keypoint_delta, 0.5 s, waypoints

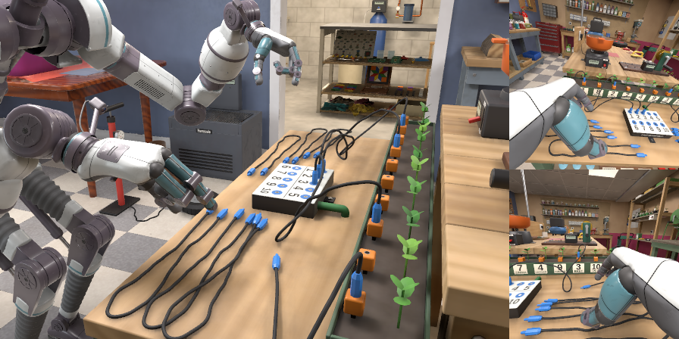R -107 313 649, 61 76 21, 68 -37 -64, 51, tips 22 9 154, 21 106 155, 9 55 93. L 61 212 1205, -7 77 -64, -99 0 11, 50, tips 21 -10 153, 22 -106 155, 9 -54 92. Base. Camera 409, 0 37 93, 100 0 0

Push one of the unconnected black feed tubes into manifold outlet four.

R475510426516468537472527505t500500500m500500499 L500500500504500500495500501t500500500i500500500m500500500 B500500500
